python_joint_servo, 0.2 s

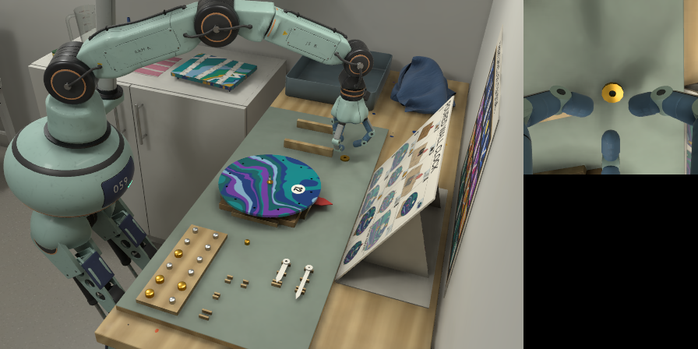R joints -23 55 50 -4 67 68, 603 264 57, 0 0 -100, 72 -69 0, 36, tips 0 -26 132, 23 13 132, -22 13 133. Torso joints 265. Base. Camera 820 -978 836, -28 77 -58, 93 36 2
arm.servo_j([-0.403, 0.960, 0.871, -0.064, 1.172, 1.186])
arm.gripper.move(0.036)
arm.move_thumb(0.000, -0.026, 0.132)
arm.move_index(0.023, 0.013, 0.132)
arm.move_middle(-0.022, 0.013, 0.133)
torso.move(0.265)
base.move(0.000, 0.000, 0.000)

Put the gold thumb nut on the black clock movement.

arm.servo_j([-0.401, 0.970, 0.870, -0.064, 1.162, 1.186])
